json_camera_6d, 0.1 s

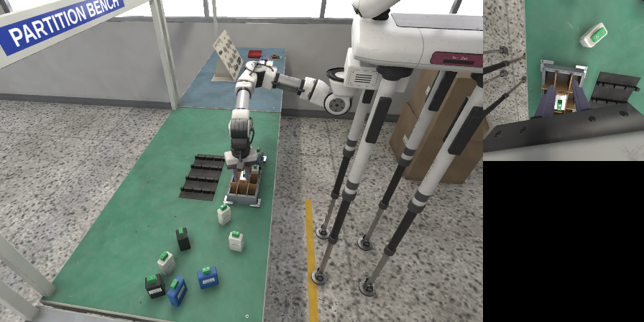R 0 64 1020, 3 76 65, -97 17 -16, 31. Base. Camera 852, -2 -76 -64
{"arm": {"position": [0.000, 0.064, 1.020], "rotation": [0.226, 0.624, -0.748, -0.974, 0.166, -0.156], "gripper": 0.031}, "base": [0.000, 0.000, 0.000]}

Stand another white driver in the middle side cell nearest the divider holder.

{"arm": {"position": [-0.008, 0.106, 0.970], "rotation": [0.567, 0.524, -0.636, -0.824, 0.377, -0.424], "gripper": 0.031}, "base": [0.000, 0.000, 0.000]}
